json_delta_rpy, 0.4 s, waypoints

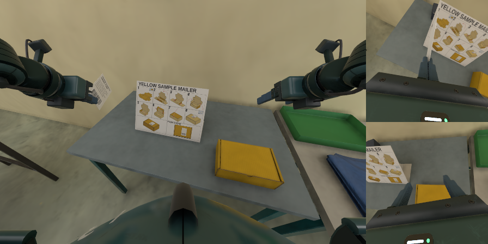R 441 -292 361, 67 -1 -75, -1 -100 1, 80. L 443 290 361, 67 1 -75, 1 -100 0, 0. Base. Head 0 43. Camera 112 0 574, 73 0 -68, 0 -100 0

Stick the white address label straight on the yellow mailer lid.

{"right": {"position": {"x": 0.4, "y": 0.0, "z": -0.3}}, "left": {"position": {"x": 0.6, "y": 0.1, "z": -0.3}, "rotation": {"roll": 0.0, "pitch": 0.1, "yaw": 0.0}}, "base": {"forward": -36.4, "left": -43.1, "turn_left": 3.8}}
